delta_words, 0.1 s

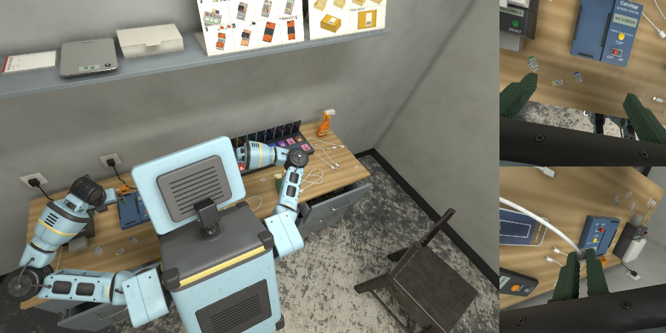R -173 996 679, -63 75 -22, -40 -55 -73, 10. L -515 933 497, -10 97 23, 92 0 40, 110. Base. Camera 2036, 5 78 62, 100 -6 0

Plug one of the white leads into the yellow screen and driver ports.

R right 5 up 30 away 7 tipnear 5 cw 7 tipright 3 close 10 L right 0 B500500500
